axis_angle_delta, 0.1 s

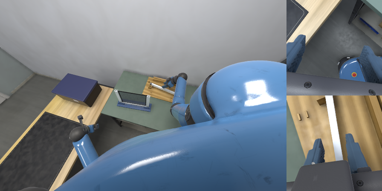R 516 -476 923, 44 32 -84, 59 -81 0, 40. L 409 261 963, 42 6 -91, -21 -96 -16, 94. Base. Head -26 60. Camera 90 -29 1720, 45 -22 -87, -44 -90 0

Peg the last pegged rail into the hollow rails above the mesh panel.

right position: 0.0 0.0 -0.6
left position: 0.0 0.0 0.0
base: 0.0 0.0 0.0
